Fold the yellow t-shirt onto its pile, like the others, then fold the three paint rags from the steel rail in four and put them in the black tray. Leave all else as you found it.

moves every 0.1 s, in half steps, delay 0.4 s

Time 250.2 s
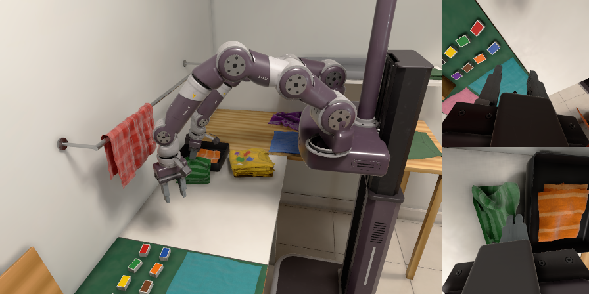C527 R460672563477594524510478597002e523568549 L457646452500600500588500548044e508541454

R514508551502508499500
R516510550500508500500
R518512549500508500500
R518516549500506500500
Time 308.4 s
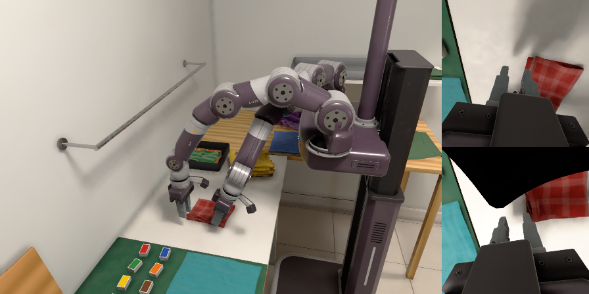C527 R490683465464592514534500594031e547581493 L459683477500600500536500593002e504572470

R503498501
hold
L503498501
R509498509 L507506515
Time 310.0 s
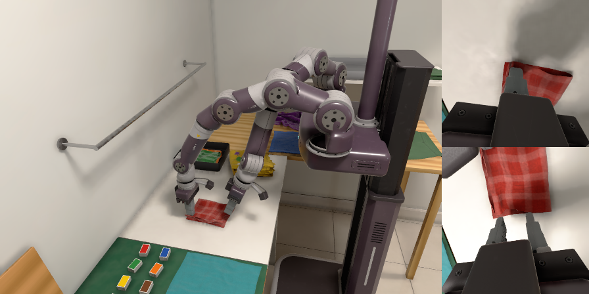C527 R501684481465593512533500594035e548570499 L462693485501600500536500593000e504581474

R506498532 L503484501
R506498532 L502470499
R503498531 L500456496
R501498522 L501462497
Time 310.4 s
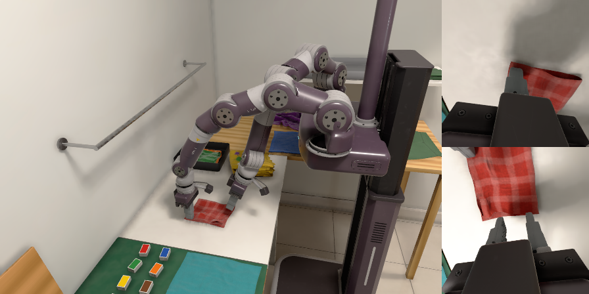C527 R502684488466593512534500594038e548569502 L461694483500600500536500593000e504582474

R502498510
hold
hold
R501500502499500498500 L497482493500500500510
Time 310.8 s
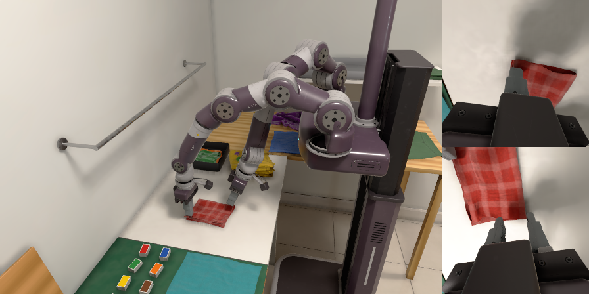C527 R503684494466593512534500594038e548568506 L461688483500600500536500593000e504575473

L492464484500500500518
R499498503 L493454475
R499498503 L494452472500500500509
R495498504 L493446470
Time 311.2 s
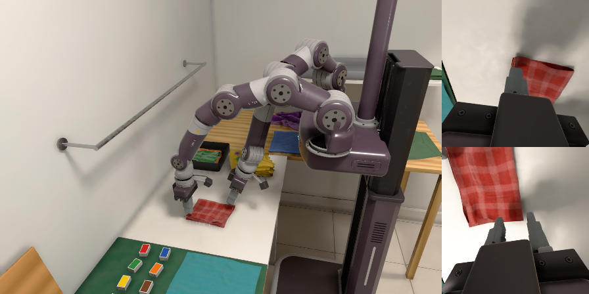C527 R503684495466593512534500594038e547568506 L461687483500600500536500593000e504574473

R494498505499500498500 L495444469500500500509
R491498504 L497442464
R489498505497500499500 L499442459498500501509
R487498506497500497500 L503440454
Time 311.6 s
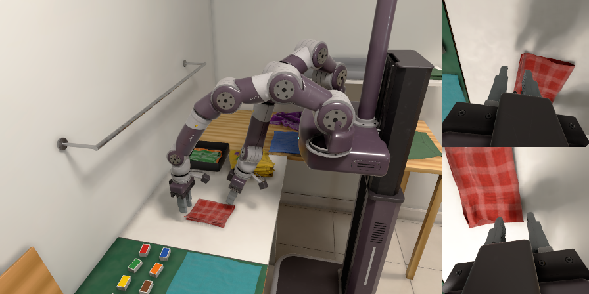C527 R502684495467594512534500594038e546568506 L459677477500600500536500593027e505566469

R486500508496500495500 L510440454499500498509
R484502508495500494500 L514442454
R480502509494500492500 L518442457500500500509
R478504510494498492500 L523444459
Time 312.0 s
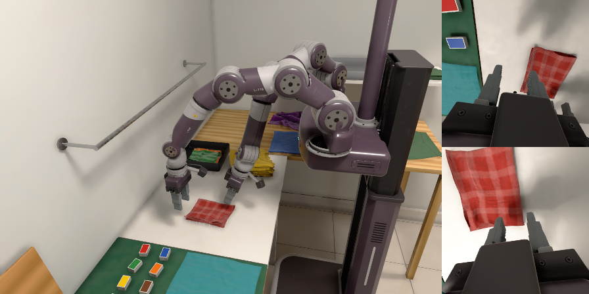C527 R499684496468594511534501594038e544567508 L458665468499600500536500593045e507556463

R476506511494498492503 L526446462499500498509
R474506510495500494500 L530450464
R474506510495500494500 L532454465500500500509
R476506511495498494500 L535458466
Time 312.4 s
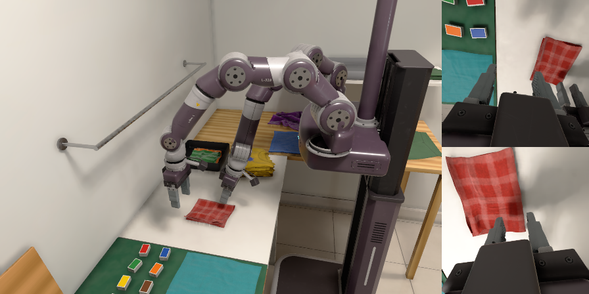C527 R495684497473596507534502594038e538568510 L461653458499600501536500593063e512545457

R478506510496498495500 L535462471499500498509
R479506507497500497500 L534466473
R483504506497500497500 L531472477
L520484486
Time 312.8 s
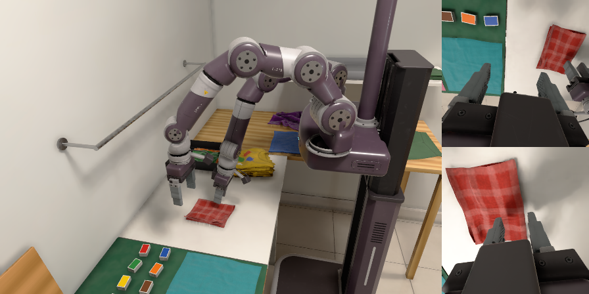C527 R489686499479598504534504594041e532570513 L467643450499600501537500593081e518536453

R499498503
hold
hold
R503510501
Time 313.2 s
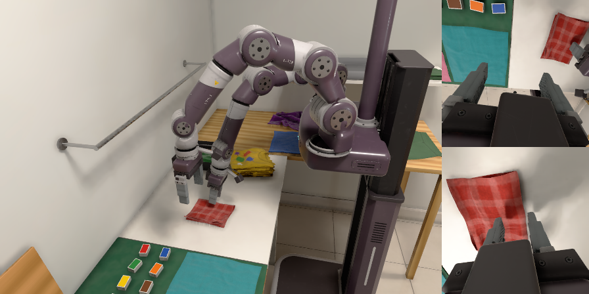C527 R485688501482598501534505594041e530573516 L473636444500600501536500593090e523530450

R503522501498500501500
R503526501 L503496501
R503524501
R503520501
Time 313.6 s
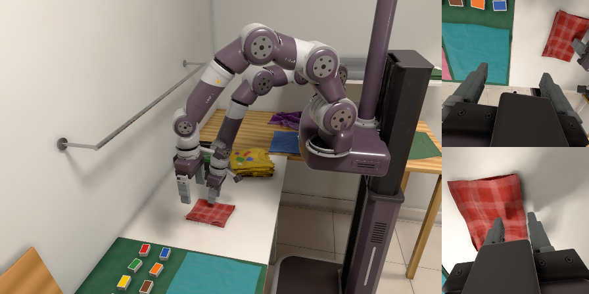C527 R484688501482598501534505594041e530574516 L473636444500600500536500593090e523531450

R502514499500500500495
R501504497
R501500497500500500494
R500500496
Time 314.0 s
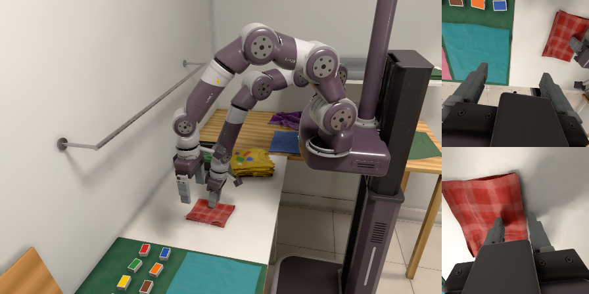C527 R485694501482598500534506594041e530579516 L473636444500600500536500593090e523530450

R500500496500500500494
R500500496
R500500496500500500495
R500500496
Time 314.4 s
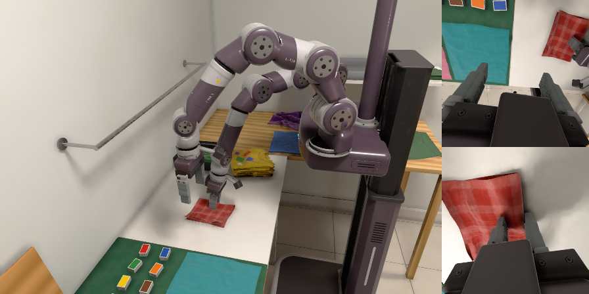C527 R484695500482598500534506594031e530580515 L473636444500600500536500593090e523530450

R501500497500500500495
R500500496
R500500496500500500496
hold
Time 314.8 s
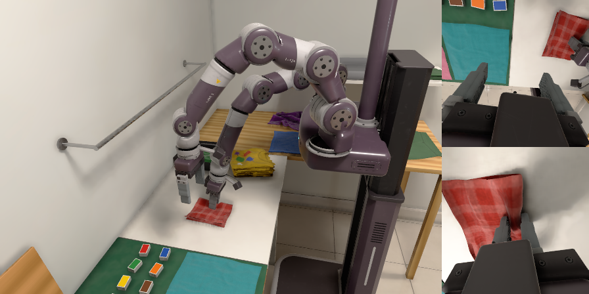C527 R484695499482598500534506594020e530581515 L473636444500600500536500593090e523530450

R501500497501500502494
R500502496501500502494
R500502496
hold
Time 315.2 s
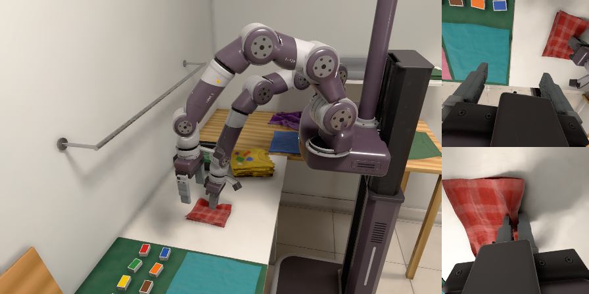C527 R484695498482598500534506594013e530581514 L473636444500600500536500593090e523530450

hold
hold
R501490497
R500476496501500497500
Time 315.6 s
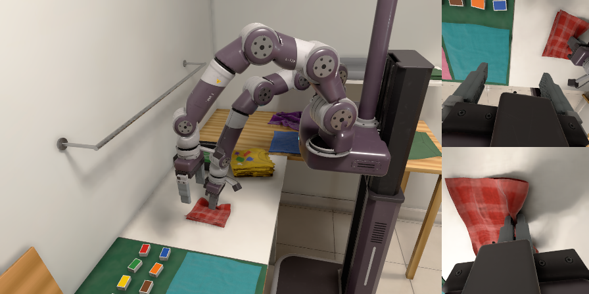C527 R483695497481598500533506594008e531582514 L473636444500600500536500593090e523530450

R497466495
R497460495
R498456496501500497500
R499452498503498497500
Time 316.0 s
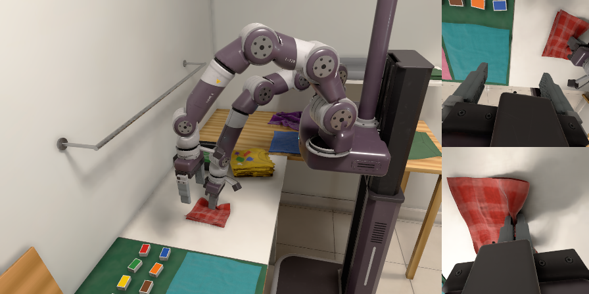C527 R483693496482598501533505594008e531580514 L473636444500600500536500593090e523531450

R501448502503498497500
R500444504500500496500
R498440510499500494500
R494436516501498493500 L503498503
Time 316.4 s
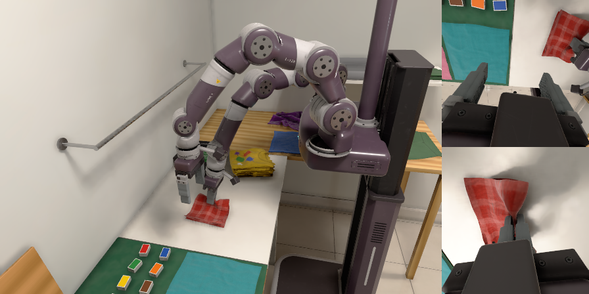C527 R482684495484599502533504594008e531573513 L473636444500600500536500593090e523530450

R493436523501498493500
R493440528501498493500
R494450531
R495458537502498495500
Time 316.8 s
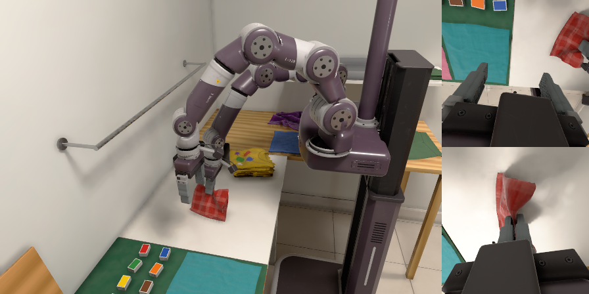C527 R481671497488599502532502595008e532564515 L473636444500600500536500593090e523530450

R496460548
R496462559499498498500
R498466572499498498500
R499468580
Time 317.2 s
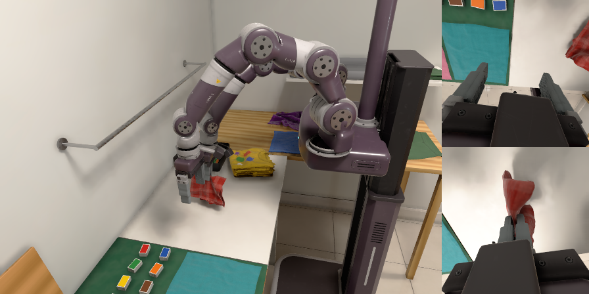C527 R479661503492600502531500595008e532556520 L474636444500600500536500593090e523530450

R498472582501498497500
R496478583
R495486581499498498500
R494490578499498498500
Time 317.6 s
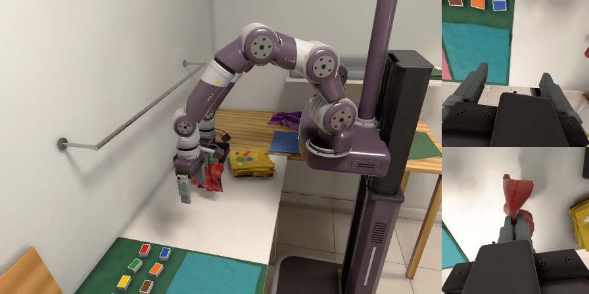C527 R478653518493600502530500596008e532549530 L473636445500600500536500593090e523530450

R492494574
R489498571502500504500
R487500568
R489500567502500504500
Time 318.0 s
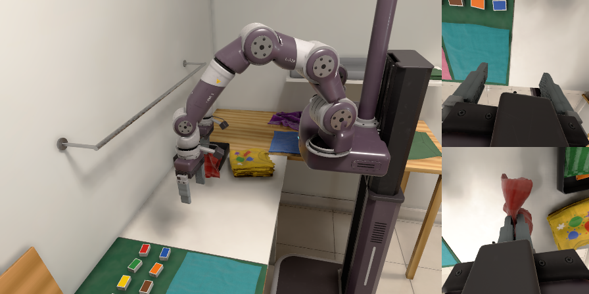C527 R477650535494600501528501596008e531546540 L473636444500600500536500593090e523530450

R487500563503500505500
R486500561
R486500557502500504500
R486500555502500504500
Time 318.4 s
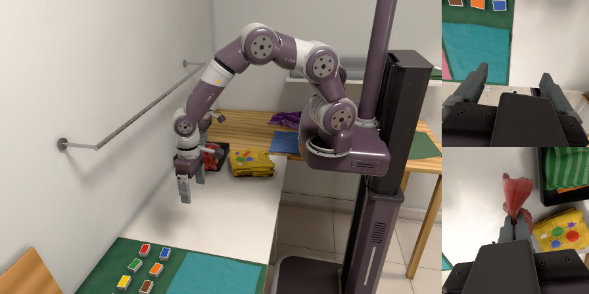C527 R474650550493600501528501596008e530547549 L474636444500600500536500593090e523530450

R487502552502500504500
R487502548502500504500
R489502543502502504500
R487502539502502504500
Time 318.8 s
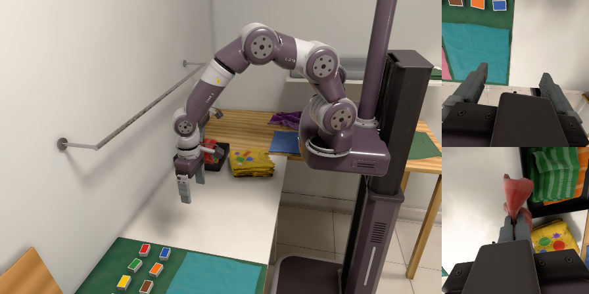C527 R470651562490599502528500596008e530549555 L474636445500600500536500593090e523530450

R489502534502500504500
R493502528
R497500517
hold
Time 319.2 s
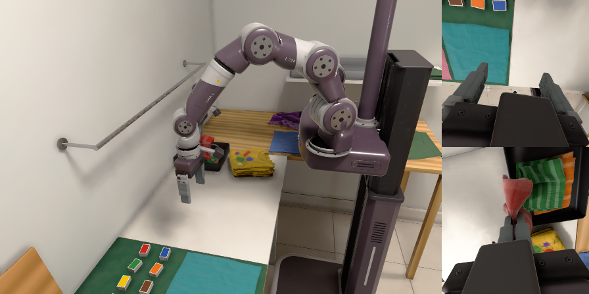C527 R467652572488599503528500596008e529552560 L474636445500600500536500593090e523530450

hold
hold
hold
hold
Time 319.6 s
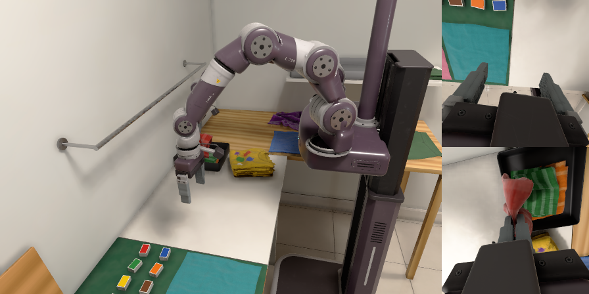C527 R466652576487599504528500596008e529554563 L474636445500600500536500593090e523530450

hold
hold
hold
hold
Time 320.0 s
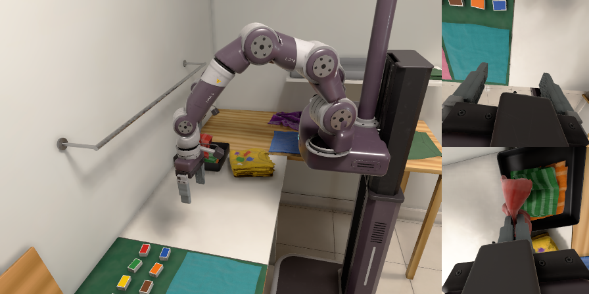C527 R466652576487599504528500596008e529554562 L474636445500600500536500593090e523530450

hold
hold
hold
hold
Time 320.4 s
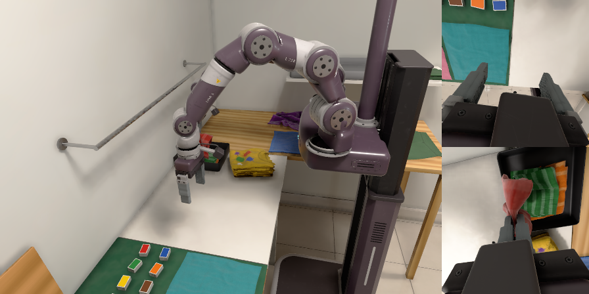C527 R466652576487599504528500596008e529554562 L474636445500600500536500593090e523530450

hold
hold
hold
hold
hold
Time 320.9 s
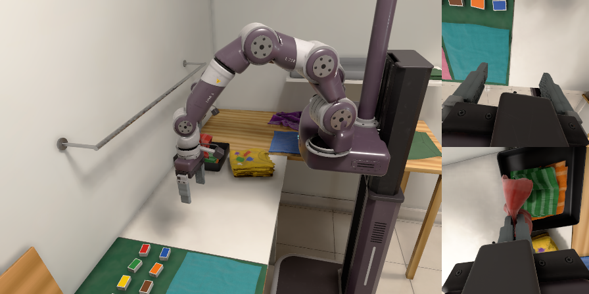C527 R466652576487599504528500596008e529554562 L474636445500600500536500593090e523530450

hold
R500506491
R496514482501500502500
R494520478
R493520481
R495524489499500503500
R497526495500500504500
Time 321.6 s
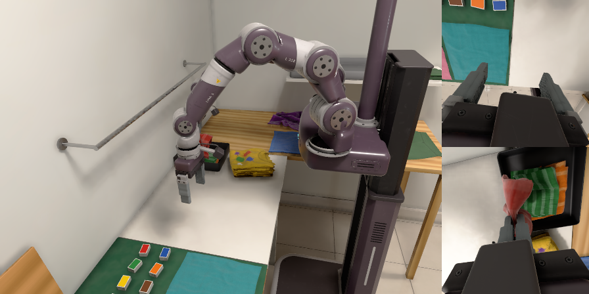C527 R465653574487599504528500596008e528555561 L474636445500600500536500593090e523530450

R500528500498500505500
R501528506498500505500
R505520520495500504500
R510514531495500503500
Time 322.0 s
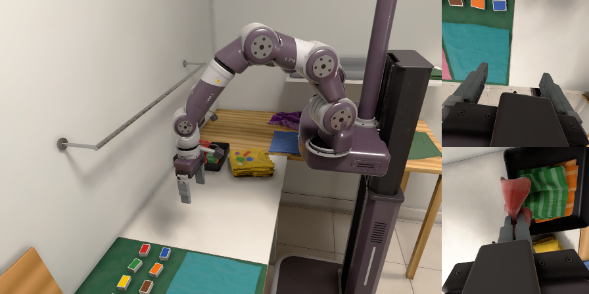C527 R464659571486599504528500596008e527560560 L473636444500600500536500593090e523530450

R514512535495500503500
R515512537495500503500
R515512537495500503500
R512512536495500503500
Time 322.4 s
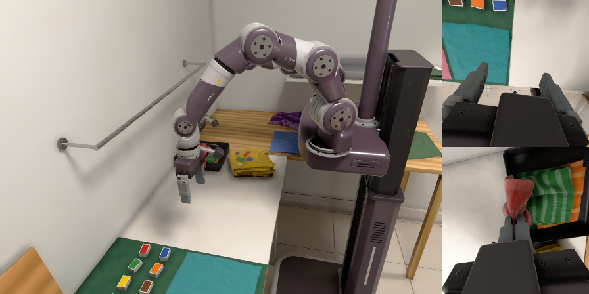C527 R464664574483598502528503596008e526563563 L473636444500600500536500593090e523530450

R511514533495500503500
R511516533495500503500
R512518532495500503500
R512518530495500503500
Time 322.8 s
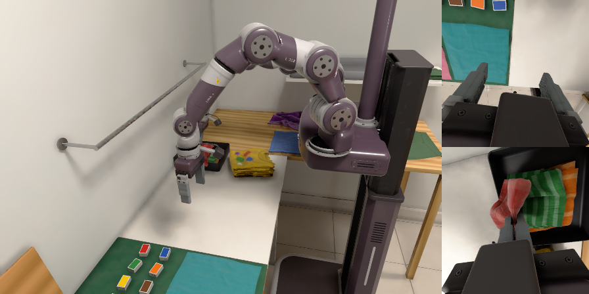C527 R466667581481598498528507596008e528565570 L474636445500600500536500593090e523530450

R511518528494500501500
R510520526
R508520523496500502500
R508520523495502503500
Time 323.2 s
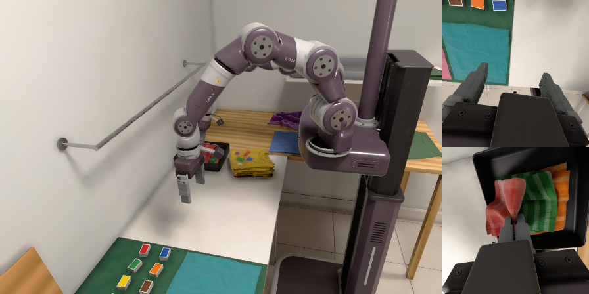C527 R468671588480598494528512595008e529569575 L474636445500600500536500593090e523530450

R509520520
R508518518496500502500
R508518516
R506514513499500503500
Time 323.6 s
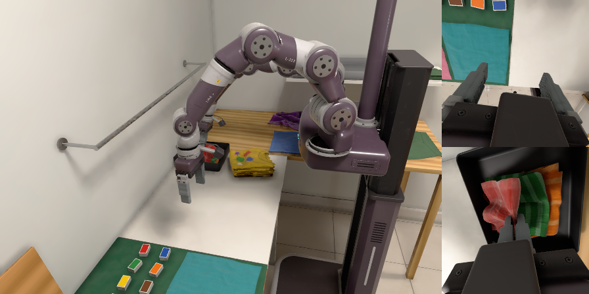C527 R470676594479597490527516595007e530574580 L474636445500600500536500593090e523530450

R505508506
hold
R503498501500500500500
hold
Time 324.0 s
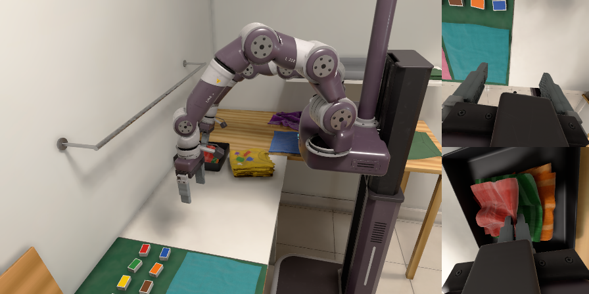C527 R471680598479597487528518594007e531579583 L474636445500600500536500593090e523530450

hold
R502502504495500503500
R503504507492502506500
R506508508489502509500
R505508511487502510500
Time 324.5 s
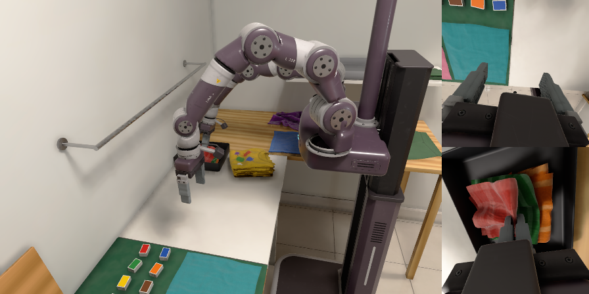C527 R471681598478597487527519594007e531579583 L474636445500600500536500593090e523530450

R506508513485500511500
R506508513485502511500
R507508510485502511500
R505506511485502511500
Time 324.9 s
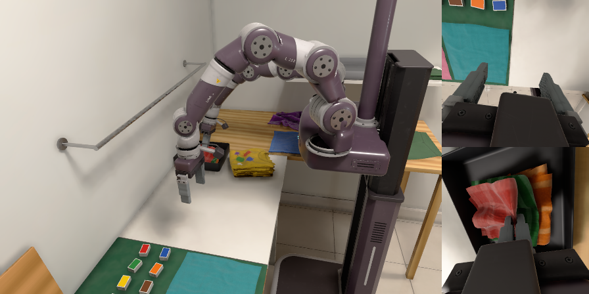C527 R472683600473595481528526593007e533582587 L474636445500600500536500593090e523530450

R504506509487502510500
R503502507489502509500
R503500503494502505500
hold
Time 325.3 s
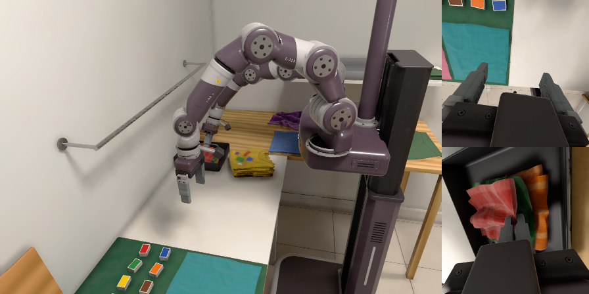C527 R472685603466590471526538589007e536588592 L474636445500600500536500593090e523530450

hold
hold
hold
R502498499500500500508
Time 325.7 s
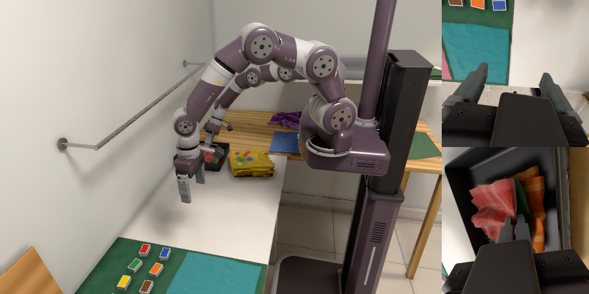C527 R473686604461586466525545586007e538591594 L474636445500600500536500593090e523530450

R504498500
hold
hold
R503498501500500500511
R502498504502500499500
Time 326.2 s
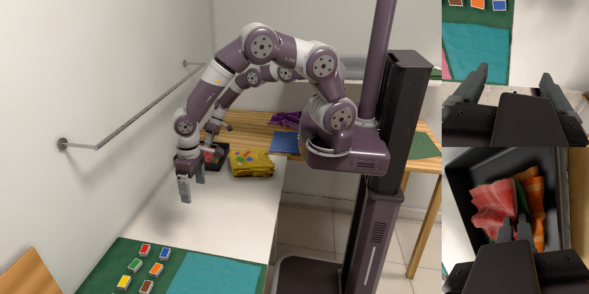C527 R473686604461586466525545586015e538591594 L474636445500600500536500593090e523530450

R503496507504500498500
R505496511508500498500
R507496515510500498500
R507496515512500497500
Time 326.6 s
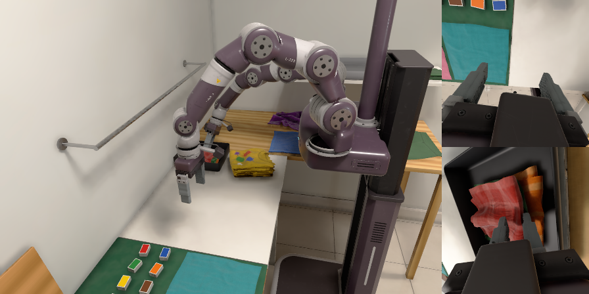C527 R473686605462586467525545586026e538591594 L474636445500600500536500593090e523530450

R506492513514500496500
R506486508514500496500
R503472505515500495503
R503458501517500494500
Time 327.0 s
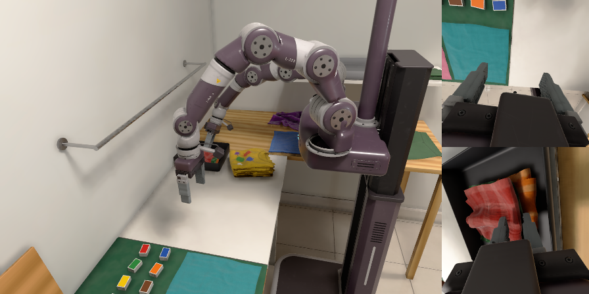C527 R474685608463589473526538589026e538588594 L474636445500600500536500593090e523530450

R505448496516500492500
R505446491514498492500
R502444486510498489504
R502442479511498486500
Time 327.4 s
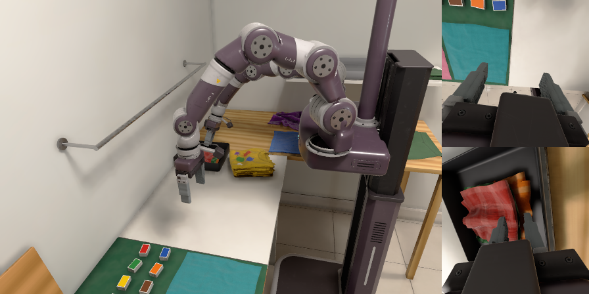C527 R474680609466592483527527592029e536579591 L474636445500600500536500593090e523530450

R500440476510498484500
R498438472510498484500
R495442469509498487500
R492448468508500488500
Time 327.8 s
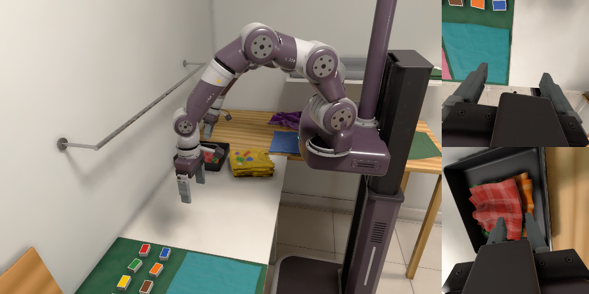C527 R475669606473596491528516595033e535566586 L474636445500600500536500593090e523530450

R493464475507500490503
R497482488
hold
hold
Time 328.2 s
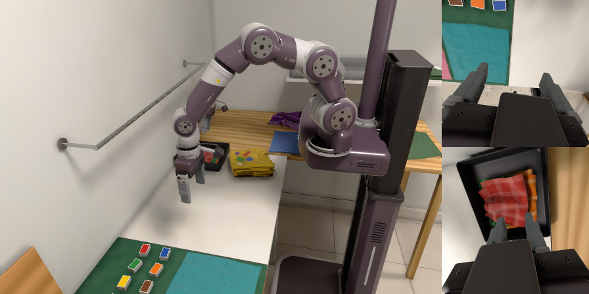C527 R473657600483599498528507596033e533557579 L474636445500600500536500593090e523530450

hold
hold
hold
R500506485
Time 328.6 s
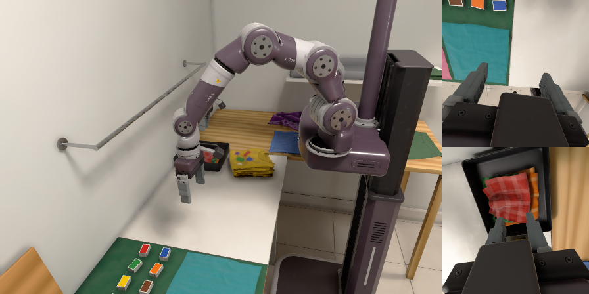C527 R472655599485599500528505596036e533556577 L474636445500600500536500593090e523530450

R497514470503500503500
R496522462506500504500
R494526459506500504500
R493530455507500506500
R494532452508500507503
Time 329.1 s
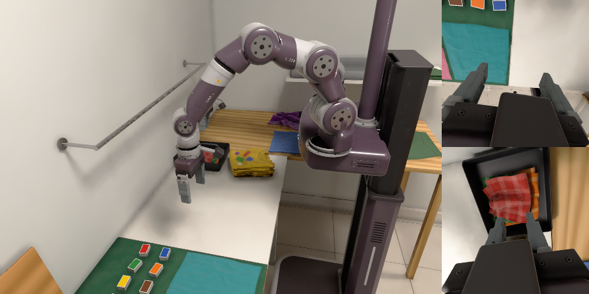C527 R472656596485599500528505596036e532556575 L474636445500600500536500593090e523530450

R495536452508500507500
R494538452509500505500
R494540454509500505500
R493538457508500507500
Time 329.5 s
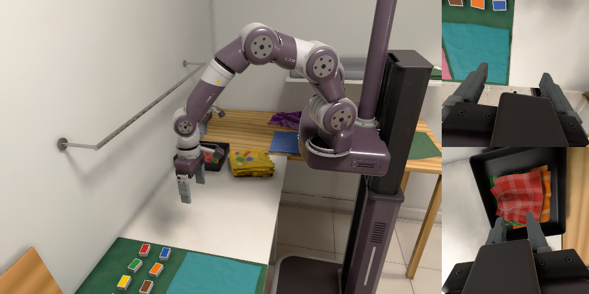C527 R470662587481598505528501596037e529558569 L474636445500600500536500593090e523530450

R496538462508498507500
R496536467507498506500
R496530473505500506500
R499526478504500505500
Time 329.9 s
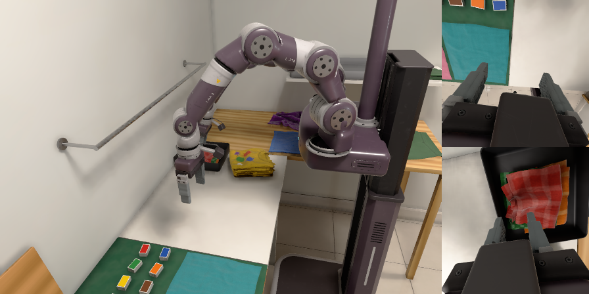C527 R468671577477597511528495596039e527564561 L474636445500600500536500593090e523530450

R500514487503500503500
hold
hold
hold
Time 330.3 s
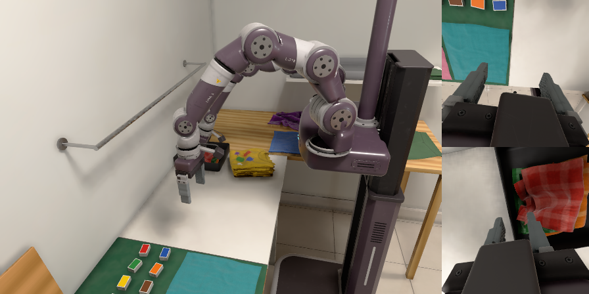C527 R467678570474595516528492596039e526570556 L474636445500600500536500593090e523530450

hold
hold
R500514500496500502500
R499530498493500503500
R499538498
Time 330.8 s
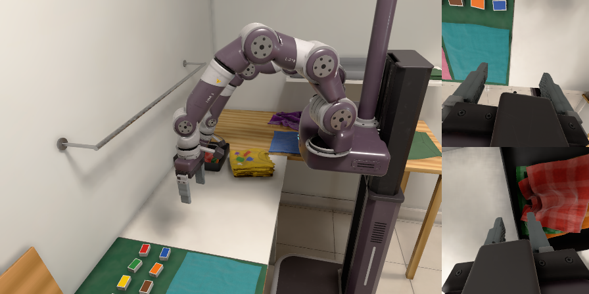C527 R467680569473595517528491596039e526570555 L474636445500600500536500593090e523530450

R500538500
R503536501
R503530501
R503522501
